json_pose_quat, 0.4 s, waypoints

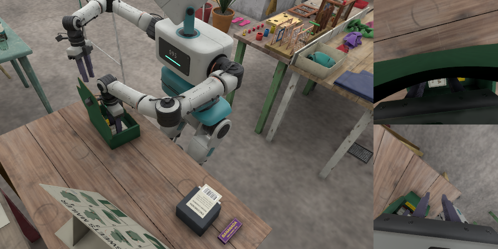R 398 -341 942, 1 18 -98, -85 -52 -10, 40. L 431 -56 833, 0 0 -100, -5 -100 0, 57. Base. Camera 774 745 1722, -50 -50 -71, -75 66 6
{"right": {"position": [0.398, -0.341, 0.942], "rotation": [0.079, -0.872, 0.482, 0.039], "gripper": 0.040}, "left": {"position": [0.431, -0.056, 0.833], "rotation": [0.001, 1.000, -0.026, -0.002], "gripper": 0.057}, "base": [0.000, 0.000, 0.000]}

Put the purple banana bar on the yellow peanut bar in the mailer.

{"left": {"position": [0.431, -0.055, 0.832], "gripper": 0.071}}
